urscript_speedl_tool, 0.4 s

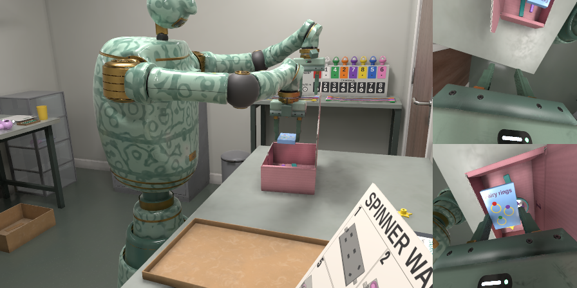R 221 325 1166, -2 100 0, 95 2 -31, 57. L 332 205 1355, -1 100 -7, -96 1 28, 44. Base. Camera 451, -1 28 96, 100 4 0

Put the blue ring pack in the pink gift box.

speedl(in_tool([0.015, 0.003, 0.002, -0.01, -0.01, -0.03]), a=5) # right
rq_move(128) # right
speedl(in_tool([0.000, 0.000, 0.000, 0.00, 0.00, 0.00]), a=5) # left
rq_move(154) # left
set_base([0.000, 0.000, 0.000])
